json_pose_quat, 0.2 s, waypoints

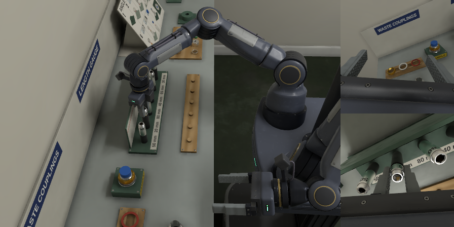R 591 -109 107, 0 0 -100, -36 -93 0, 24. L 322 342 321, 98 -7 -21, -15 -89 -43, 110. Base. Camera 374 743 1047, 9 -66 -74, -100 -8 -5
{"right": {"position": [0.591, -0.109, 0.107], "rotation": [0.001, 0.983, -0.181, -0.001], "gripper": 0.024}, "left": {"position": [0.322, 0.342, 0.321], "rotation": [0.120, -0.751, 0.200, -0.618], "gripper": 0.110}, "base": [0.000, 0.000, 0.000]}

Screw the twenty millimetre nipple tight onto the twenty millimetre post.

{"right": {"rotation": [0.001, 0.904, -0.428, -0.001], "gripper": 0.017}}
